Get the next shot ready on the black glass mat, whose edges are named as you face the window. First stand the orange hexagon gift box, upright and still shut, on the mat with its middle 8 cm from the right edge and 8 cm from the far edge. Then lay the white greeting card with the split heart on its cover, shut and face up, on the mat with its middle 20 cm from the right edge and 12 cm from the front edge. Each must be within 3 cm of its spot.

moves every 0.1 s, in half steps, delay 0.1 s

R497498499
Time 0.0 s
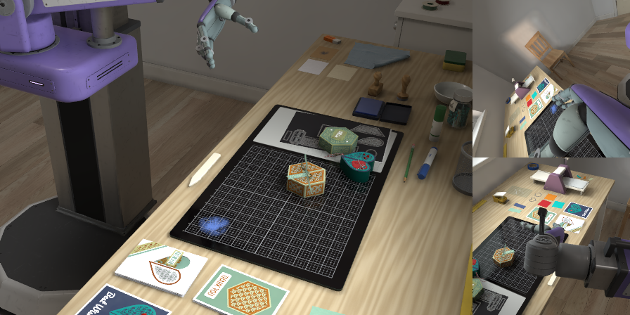C533 R503617543555529421419541459093t515490622i521603619m504605623r487605619l472601598e473597597

R504508494496494502500
R515522486494488505500
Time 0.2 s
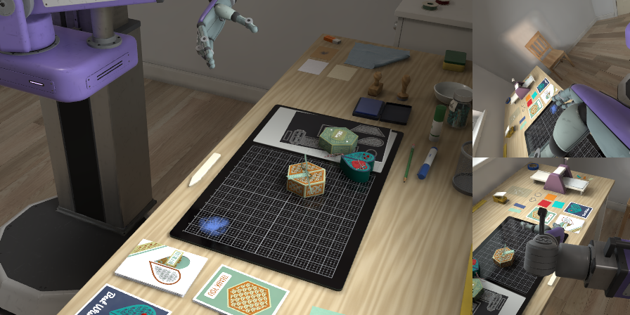C533 R503617543555529422419541459093t515490622i521603619m504605623r487605619l472602598e473597597

R526538476489480510500
R533546468486472512500
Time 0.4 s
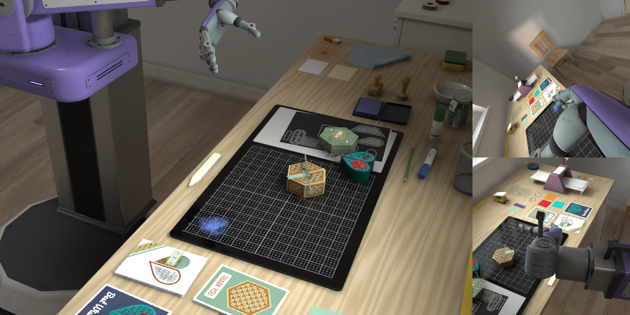C533 R505621542558528424420538453093t515490622i521603619m504605623r487605619l472602598e473600597

R533550464484468512500
R532550462484468512500
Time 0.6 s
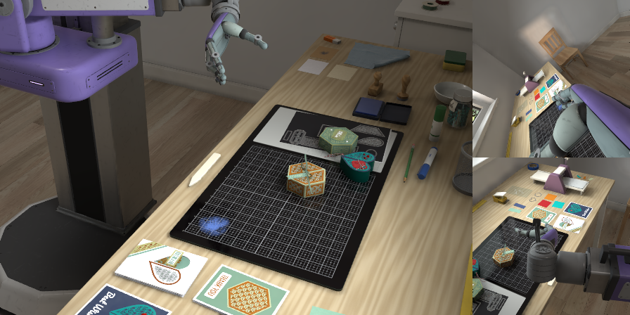C533 R510626538565527429424531443093t515490622i521603619m504605623r487605619l472602598e473606594

R532550460485468514500
R529550459485468514500
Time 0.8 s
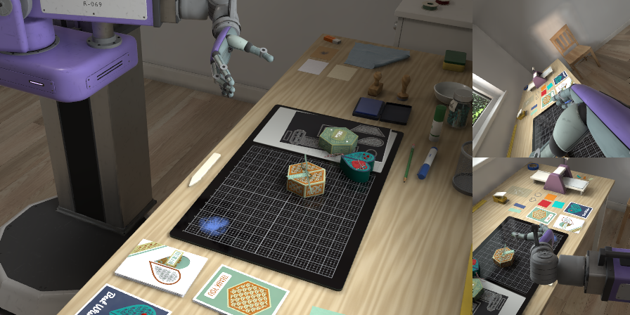C533 R514631534571526435430524433093t515490622i521603619m504605623r487605619l472602598e472612591

R524546459484466512500
R522544458484466512500
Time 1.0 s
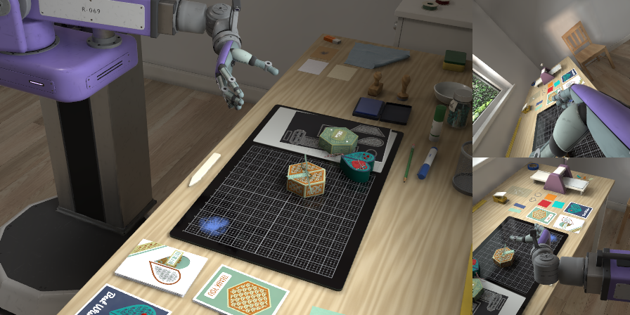C533 R517636530577526442437516424093t515490622i521603619m504605623r487605619l472602598e471618587

R521544461486466513500
R519542462486466513500
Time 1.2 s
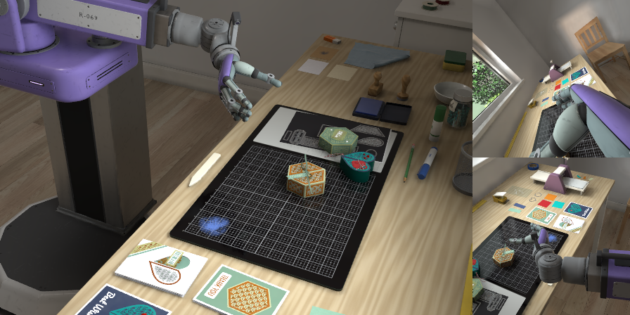C533 R520641526582527450446509416093t515490622i521603619m504605623r487605619l472602598e469624582

R518540464486466512500
R517538467486466512500
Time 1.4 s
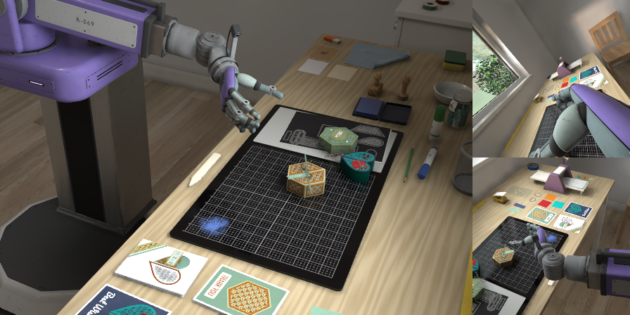C533 R523646523587528459457502410093t515490622i521603619m504605623r487605619l472602598e467628577

R515536471488466512500
R513536471489464514500
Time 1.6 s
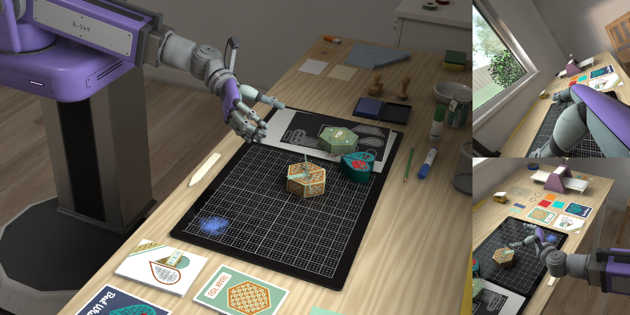C533 R525650520590530468468496405093t515490622i521603619m504605623r487605619l472602598e465633572

R512534474491464513500
R511532477491464513500
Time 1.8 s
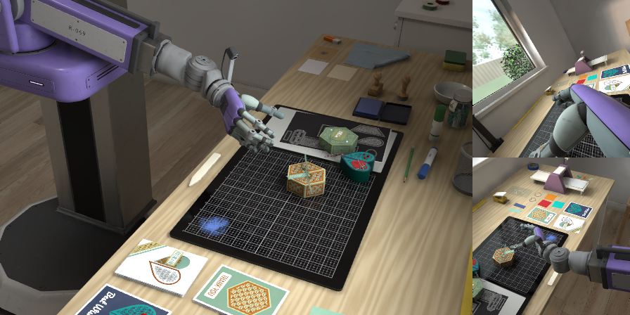C533 R527654517592534479481491402093t515490622i521603619m504605623r487605619l472602598e463636566

R509532478492464515500
R508530480492466515500
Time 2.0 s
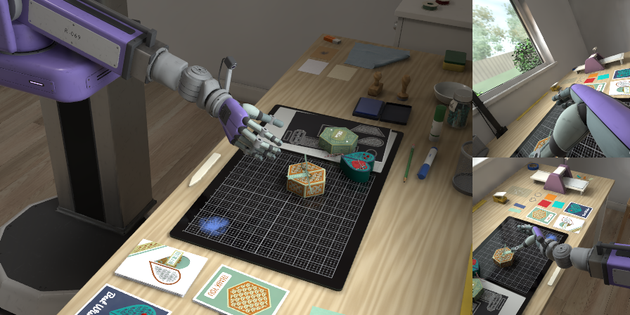C533 R528658515592538490494487401093t515490622i521603619m504605623r487605619l472602598e461638560

R506530481495466516500
R505528482495466516500
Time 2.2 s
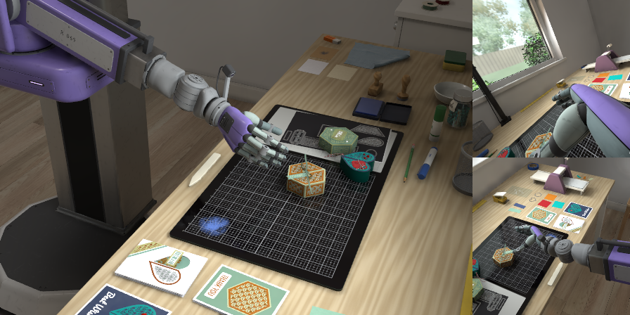C533 R529661514590543500507485401093t515490622i521603619m504605623r487605619l472602598e460640554

R503524483495466518500
R501524484495468518500
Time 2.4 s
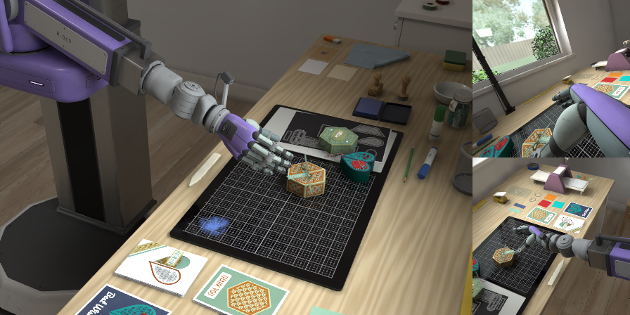C533 R530664512587548510520483403093t515490622i521603619m504605623r487605619l472602598e459641548

R498520483498474519500
R497514484497478517500
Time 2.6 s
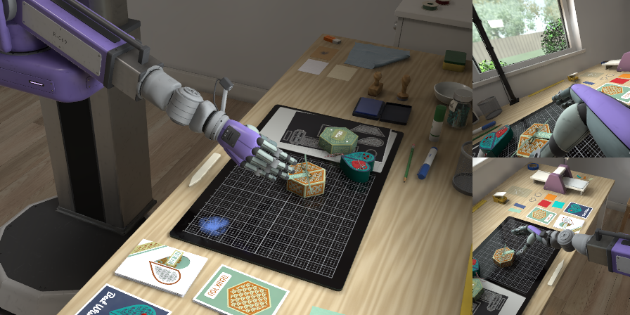C533 R530667511582554519532484407093t515490622i521603619m504605623r487605619l472602598e459641542

R497508486497482513500
R499504489498486510500
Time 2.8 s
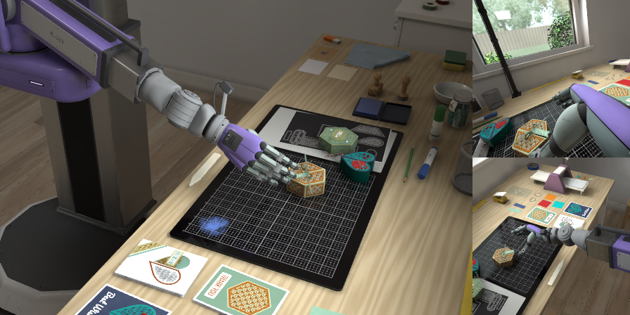C533 R530669510577559524540485409093t515490622i521603619m504605623r487605619l472602598e459640538

R498500492499492507500
hold
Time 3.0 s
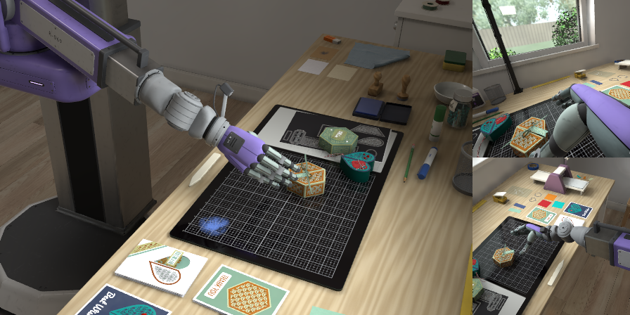C533 R530670509574561527544486411093t515490622i521603619m504605623r487605619l472602598e459639534

hold
hold
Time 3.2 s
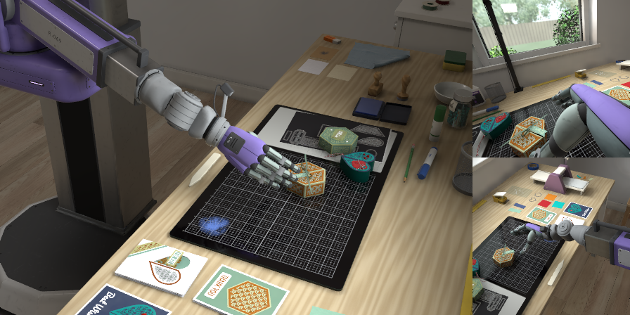C533 R530670509573562528545486412093t515490622i521603619m504605623r487605619l472602598e459639533

hold
hold
R497496499
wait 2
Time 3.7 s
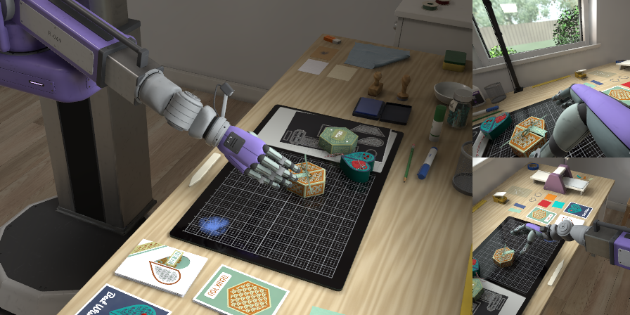C533 R530669509573562528545486412093t515490622i521603619m504605623r487605619l472602598e459639533

R501500502
R516512510
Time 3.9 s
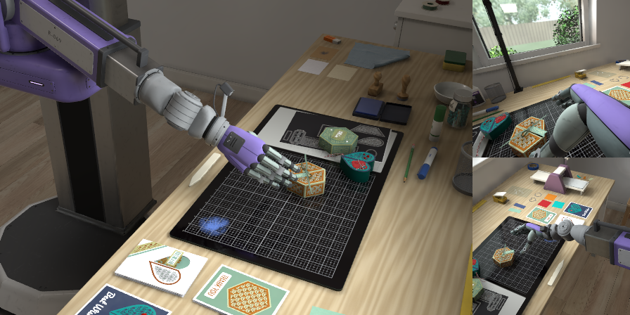C533 R530669508573562527545486412093t515490622i521603619m504605623r487605619l472602598e459639533

R533526517
R547538524
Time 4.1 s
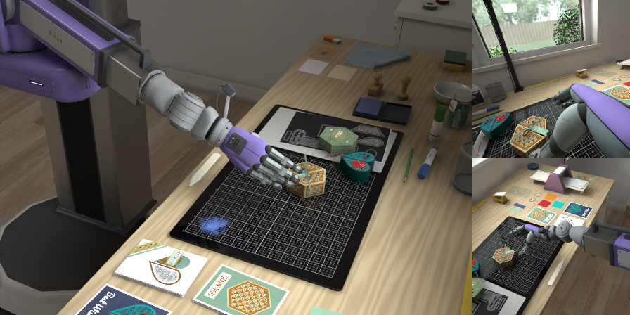C533 R532671510573562527545486412093t515490622i521603619m504605623r487605619l472602598e461639534

R552542524t500502500i500499501m500498500r500498500l500499501
R546538522m500499500r500497500l500498501
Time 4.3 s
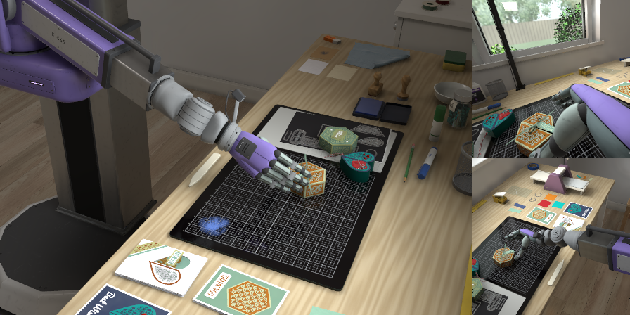C533 R538676512573562528545486412093t515490622i521603619m504605623r487605619l472602598e465643535

R535532516t500507501i500497501m500498500
R527526514t500502500m500498500
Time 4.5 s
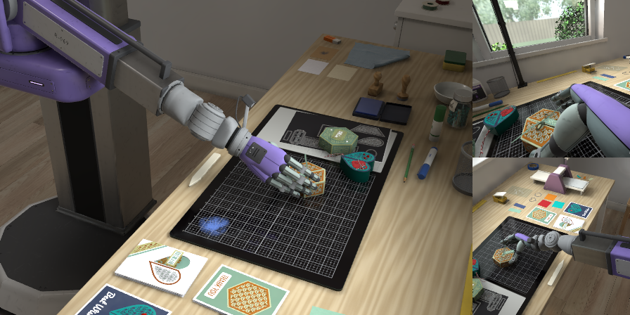C533 R542680514573562528545486412093t515492622i521602619m504604623r488603620l472600599e470647537

R522522509t500504501i500498501
R514512506t500498499l500501499
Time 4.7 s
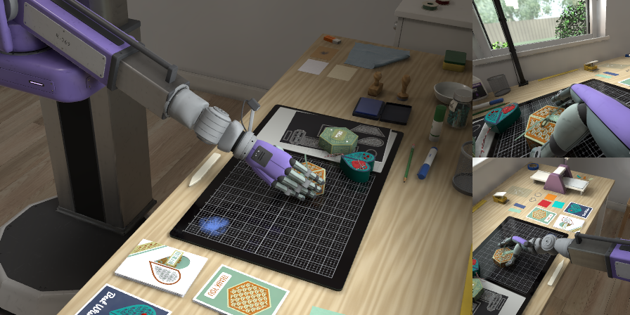C533 R545682516573562527545486412092t515495622i521601620m504603623r488602619l472600599e473649538

Rm500499500l500499501
R497498499i500501500
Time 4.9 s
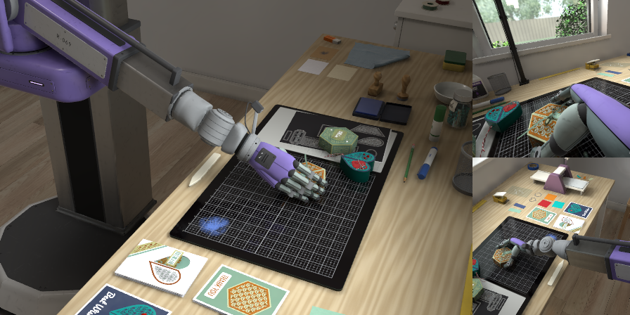C533 R547684516573562528545486412091t515495622i521600620m504602623r488602619l472600599e475651538

Rt500502500i500499500m500498500r500498500l500501500
Rt500506500i500495501m500495500r500495500l500499500
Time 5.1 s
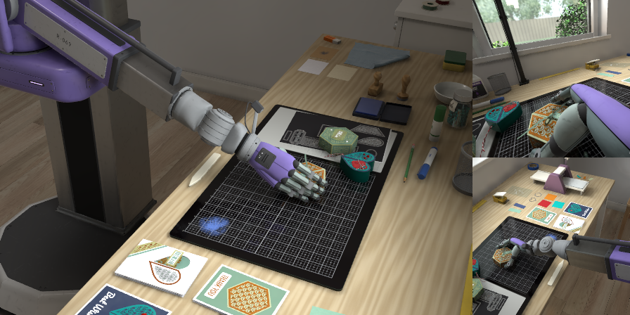C533 R547684516573562527545486412093t515494622i521600620m504602623r488602619l472599600e475651538

Rt500509500i500492502m500492500r500492500l500496502
Rt500505500m500490500r500490500l500494503
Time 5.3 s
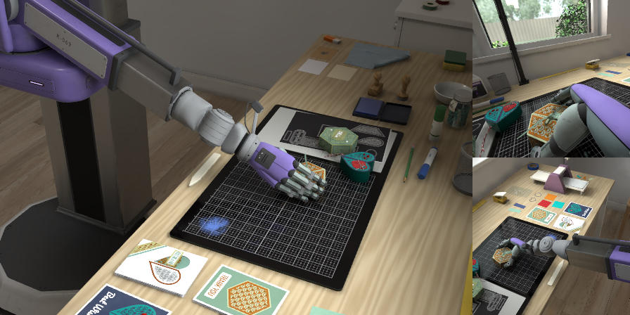C533 R547684516573562527545486412085t515498622i521597621m504598623r488599620l472599600e475651538

Ri500494501m500495500r500496500
Rt500498500m500501500r500496500l500495502
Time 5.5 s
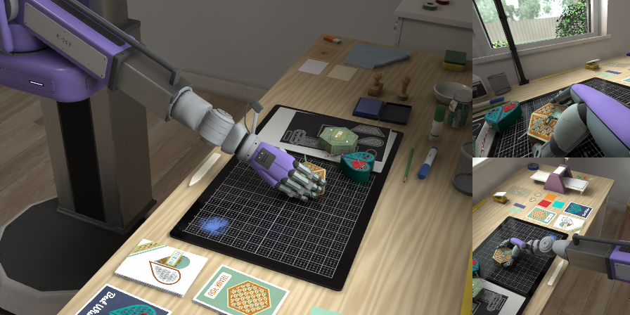C533 R547684516573562527545486412079t515500622i521595622m504593623r488592620l472595602e475651538

Rt500507501i500490502m500499500r500494500l501494502
Rt500513501i500487502m500497500r500493500l501493503
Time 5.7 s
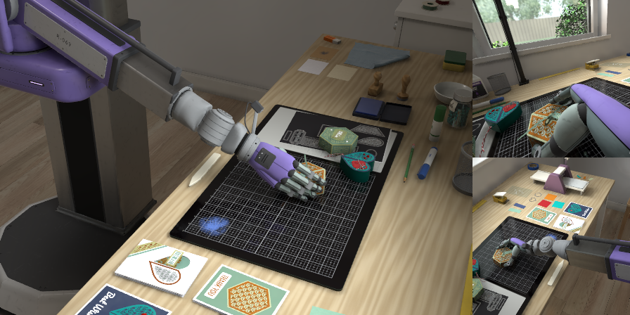C533 R547684516573562527545486412080t515498622i521593622m504593623r488591620l472592603e475651538

R498496501t500517500i499486501m500496500
R499482498t500517500i499487501r500499500
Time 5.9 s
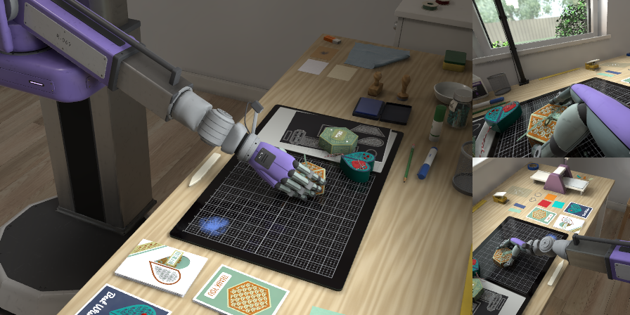C533 R547684516573562527545486412077t515499622i522592622m504591623r488587620l473587605e475651538

R498468496r500499500
R497456486t501516500r500498500
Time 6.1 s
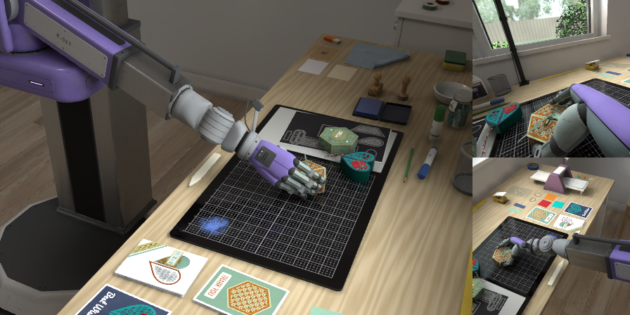C533 R547682516573562527545486412076t515500622i521592622m504591623r487588620l473586605e475650538

R497454477
R498462472
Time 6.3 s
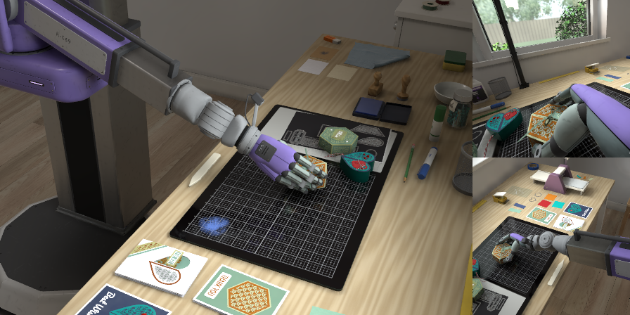C533 R547677514573562527545486412076t515500622i521592622m504591623r487588620l473586605e475646537

R498472474
R497486484
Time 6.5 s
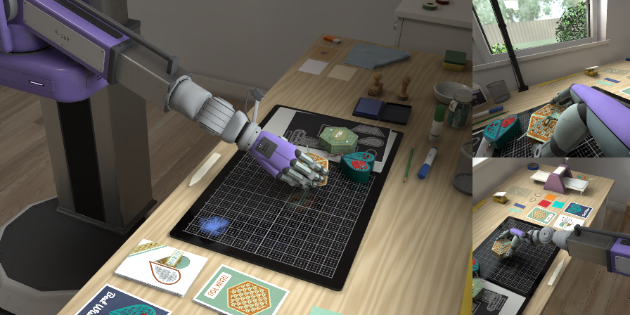C533 R547674511573562528545486412076t515500622i521592622m504591623r487588620l473586605e475643535

hold
Rt500516499i499487501m500496500r500498500l500499500
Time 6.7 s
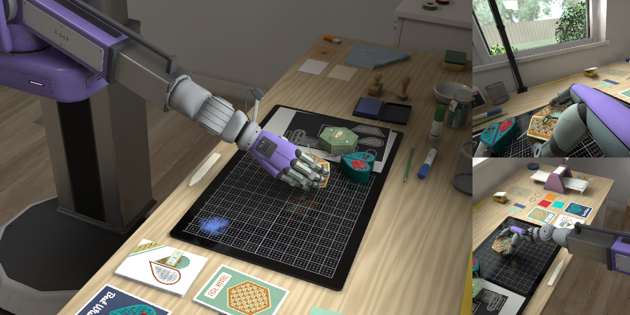C533 R546673510573562528545486412072t516502622i521586623m504593623r487589619l473586605e475642533

Rr501498500l500498501
Rt499512500i499496500l499500500
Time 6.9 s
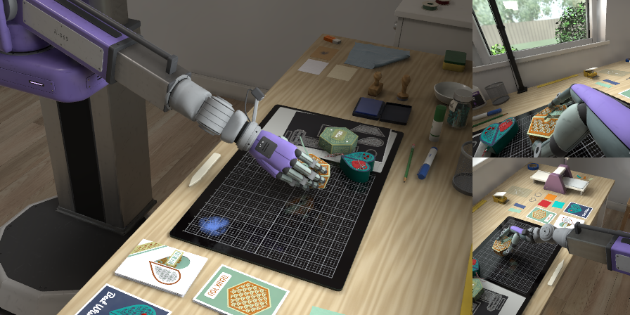C533 R546673510573562528545486412069t516504622i521582623m503593623r487589619l473586605e475642533

Rt499509500r501498500l500502499
Rt499508500i500498500m501495500l500501500
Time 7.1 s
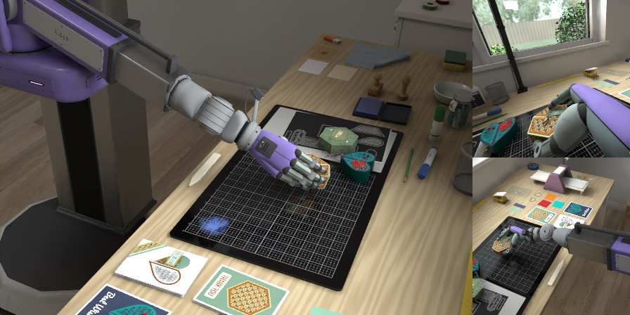C533 R546673510573562527545486412068t516504622i521581623m503593623r487589619l472586605e475642533

Rt499506500i500499500r500499500
Rt499505500
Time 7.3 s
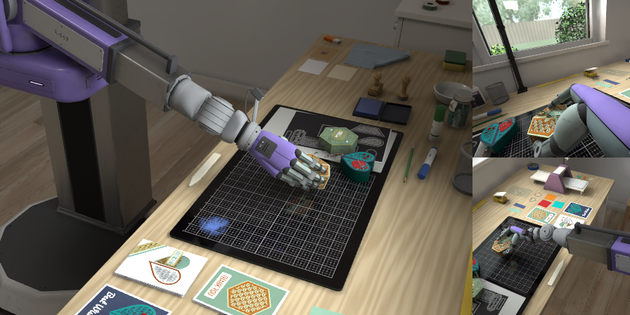C533 R546673510573562527545486412068t516504623i522581623m503593623r487589619l472587605e475642533

Rt499504500i499500500
Rt499503500m501496500
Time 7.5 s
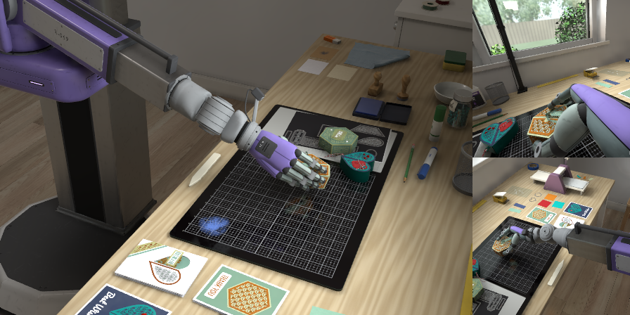C533 R546673510573562527545486412068t516504623i522581623m503593623r487590619l472587605e475642533

Ri499501500
Rt499502500
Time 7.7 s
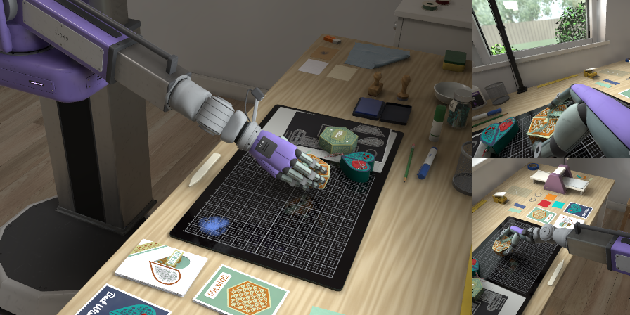C533 R546673510573562527545486412069t516504623i521582623m503593623r487590619l472587605e475642533

hold
R498496492
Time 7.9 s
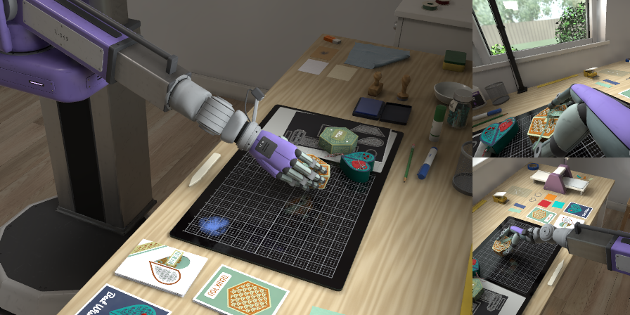C533 R546673510573562527545486412070t516503623i521582623m503593623r487590619l472587605e475642533

R497496470501500497500t499505500i500499500
R495498445502498495500t499506500m501495500
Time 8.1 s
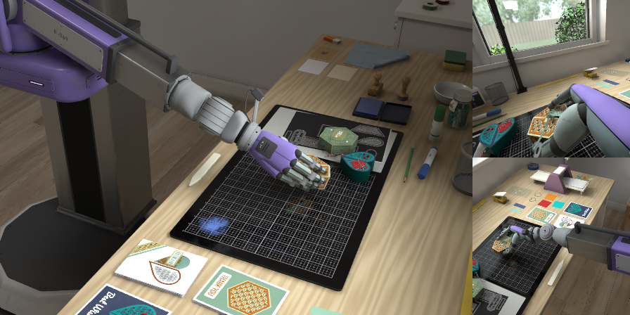C533 R546672508574562528545486412070t516503623i521582623m503593623r487590619l472587605e475642533

R492498419500498491500t500507500
R491498404501500488500
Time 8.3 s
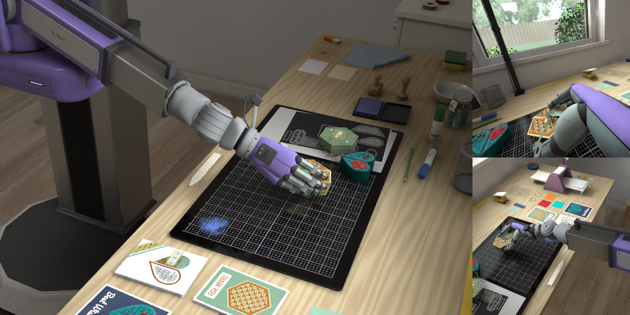C533 R546672502575560529545486412070t516503623i522581623m503593623r487590619l472587605e475642527

R489498396501502488500
R490498393502502490500
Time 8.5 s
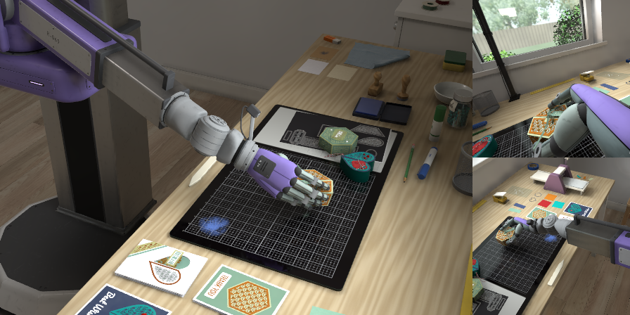C533 R545672491577557529544484412070t516503623i522581623m503593623r487590619l472587605e474644518

R490498393502502490500
R490502402501500488500
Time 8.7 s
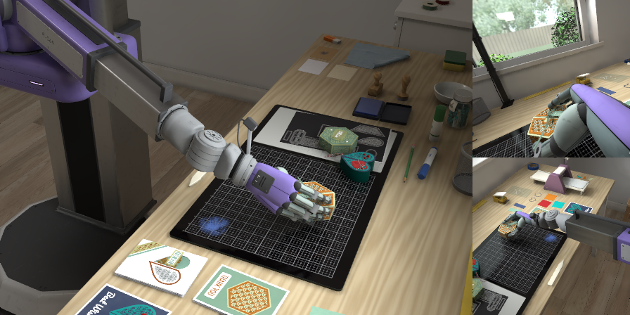C533 R545672480579554529544484412070t516503623i522581623m503593623r487590619l472587605e474646508

R492510415500500491500
R494522438501502493500
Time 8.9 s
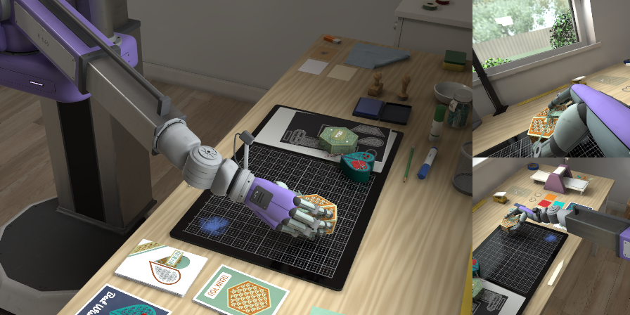C533 R544673470581551530543482412070t516503623i522581623m503593623r487590619l472587605e473648498

R496536469500502496500
R497540490
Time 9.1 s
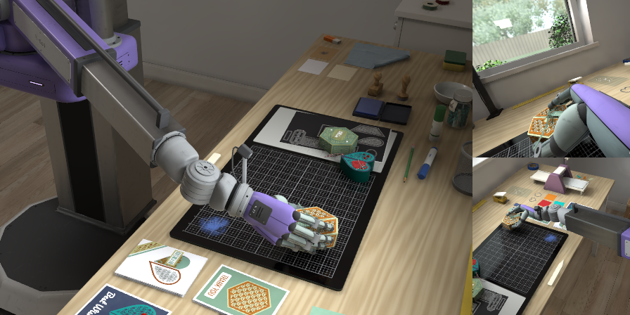C533 R544676464582549529543482411070t516503623i522581623m503593623r487590619l472587605e473651492

R497534499
R498524501
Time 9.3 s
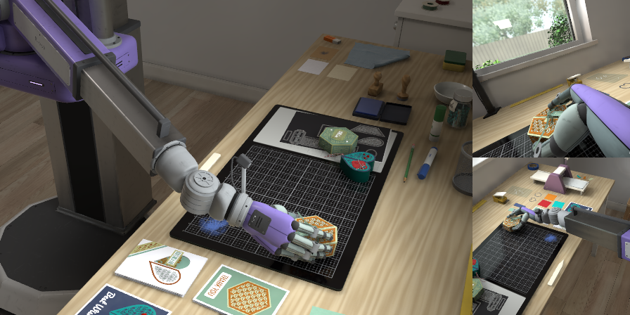C533 R544680463582549529542481411070t516503623i522581623m503593623r487590619l472587605e473655490

R498510501
hold
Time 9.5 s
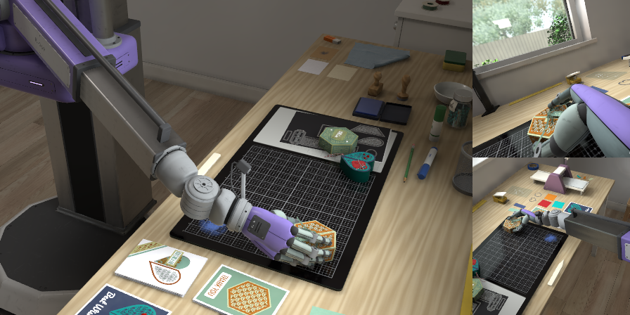C533 R544682463583549529542481411070t516503623i522582623m503593623r487590619l472587605e473658490

hold
Rt499505500m501496500
Rt500502500m500498500r500499500
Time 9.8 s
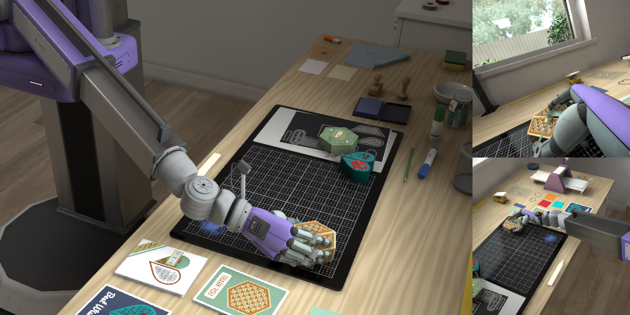C533 R543682463582549529542481411070t516503623i522582623m503594623r487590619l472587605e473659490

Rt500499500i500501500m500501500r500501500
Rl500501500
Rt500499500i500501500m500501500r500501500
Rt500499500i500502500m500501500r500501500l500502499
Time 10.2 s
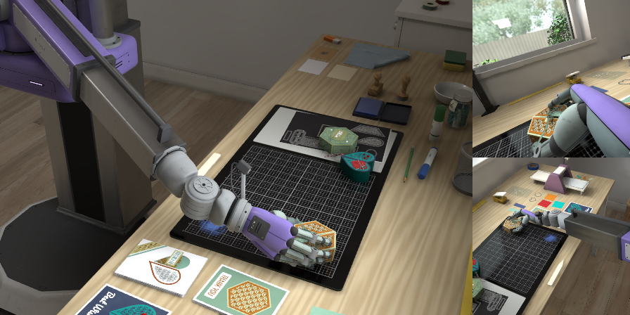C533 R543682463582549529542481411072t516502623i522582623m503595623r487591619l472587605e473658490

Rt500497500i500503500m500502500r500503500l500503499
Rt500495500i500509499m500506500r500507500l500506498
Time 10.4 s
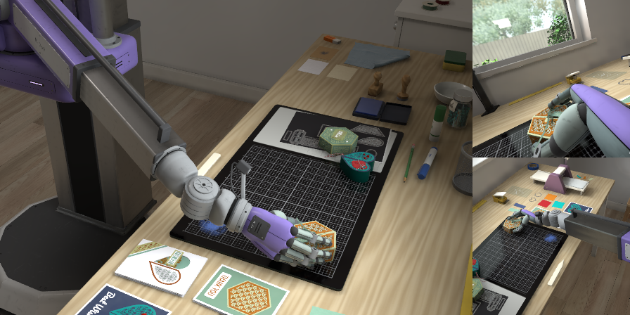C533 R543682464582549529542481411073t516501623i522583623m503595623r487591619l472588605e473658490

Rt499493499i500514497m501509500r501508500l500508497
Rt499492499i499515496r501510500l500508496
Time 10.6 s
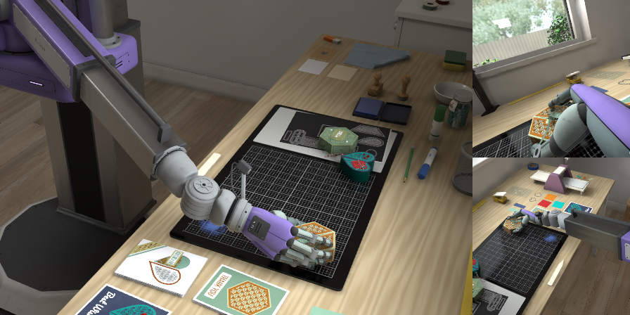C533 R544683464582549529542481411079t516498623i522587623m503598623r487594619l472591604e473658490

Rt499494500i499511497r501508500l500507496
Rr500505500l499506497
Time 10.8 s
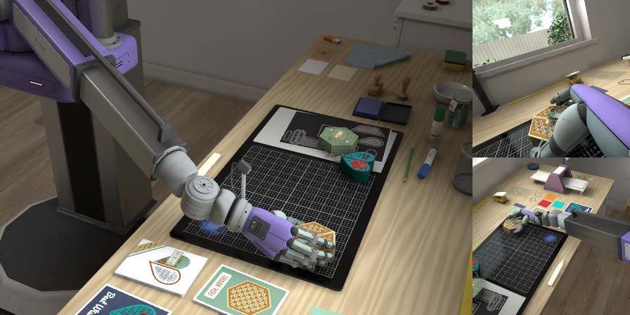C533 R544683464582549529542481411092t516493622i522597621m504604623r487601619l472596601e473658490

Rt500499500i500503499
hold
